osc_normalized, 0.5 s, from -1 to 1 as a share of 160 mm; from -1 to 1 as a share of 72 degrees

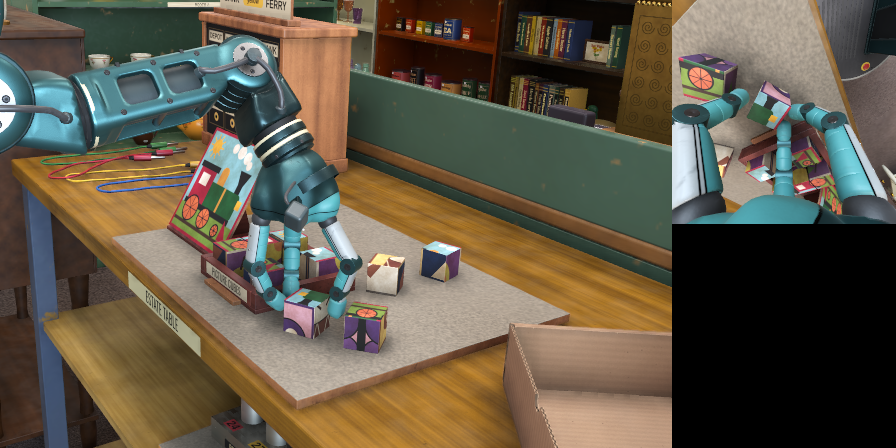R 388 69 48, -1 0 -100, -77 63 1, 38, tips 0 -54 152, 13 7 153, -12 7 153. Base. Camera 241 -718 406, 23 92 -33, 97 -22 4

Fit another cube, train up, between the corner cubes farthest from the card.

[-0.002, 0.000, -0.007, 0.000, 0.000, 0.000, 0.57, 0.000, 0.064, 0.000, 0.000, 0.000, 0.000, 0.000, 0.000, 0.000, 0.000, 0.000, 0.000]
